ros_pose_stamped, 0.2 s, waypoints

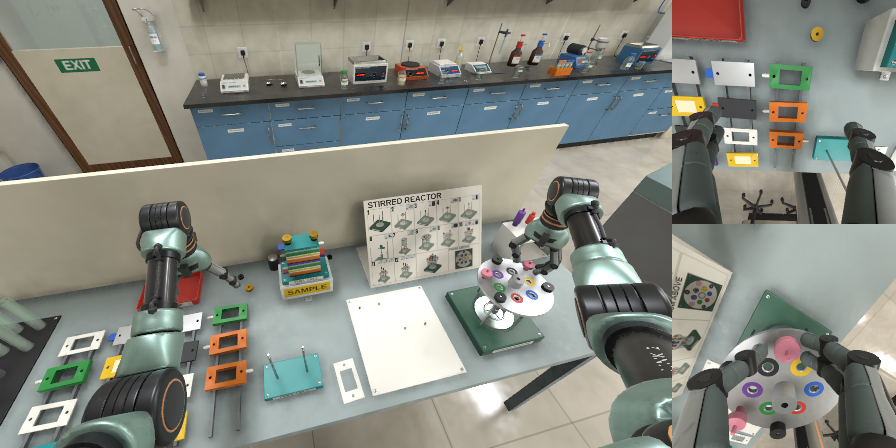R 503 -647 197, -4 -3 -100, -82 -57 5, 34, tips 0 -26 145, 12 25 146, -12 25 147. L 603 217 202, 0 0 -100, 0 -100 0, 126, tips 0 75 145, 12 -74 147, -12 -74 147. Base. Head -12 42. Camera 136 -20 795, 72 -16 -67, -21 -98 0
right_pose: {position: {x: 0.5027, y: -0.6466, z: 0.1969}, orientation: {x: 0.886, y: -0.462, z: -0.010, w: 0.023}}
right_gripper: {position: 0.0342}
right_thumb: {thumb_x: 0.0000, thumb_y: -0.0261, thumb_z: 0.1454}
right_index: {index_x: 0.0115, index_y: 0.0252, index_z: 0.1461}
right_middle: {middle_x: -0.0115, middle_y: 0.0252, middle_z: 0.1468}
left_pose: {position: {x: 0.6030, y: 0.2172, z: 0.2024}, orientation: {x: 1.000, y: 0.000, z: 0.002, w: 0.000}}
left_gripper: {position: 0.1261}
left_thumb: {thumb_x: 0.0000, thumb_y: 0.0751, thumb_z: 0.1454}
left_index: {index_x: 0.0115, index_y: -0.0741, index_z: 0.1465}
left_middle: {middle_x: -0.0115, middle_y: -0.0741, middle_z: 0.1465}
base: {forward: 0.0000, left: 0.0000, turn_left: 0.000}
head: {pan: -0.216, tilt: 0.737}

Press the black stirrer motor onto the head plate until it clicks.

right_pose: {position: {x: 0.5019, y: -0.6456, z: 0.1968}, orientation: {x: 0.886, y: -0.462, z: -0.010, w: 0.023}}
right_gripper: {position: 0.0346}
right_thumb: {thumb_x: 0.0000, thumb_y: -0.0265, thumb_z: 0.1459}
right_index: {index_x: 0.0115, index_y: 0.0254, index_z: 0.1461}
right_middle: {middle_x: -0.0115, middle_y: 0.0251, middle_z: 0.1469}
left_pose: {position: {x: 0.6031, y: 0.2171, z: 0.2023}, orientation: {x: 1.000, y: 0.000, z: 0.002, w: 0.001}}
base: {forward: 0.0000, left: 0.0001, turn_left: 0.000}
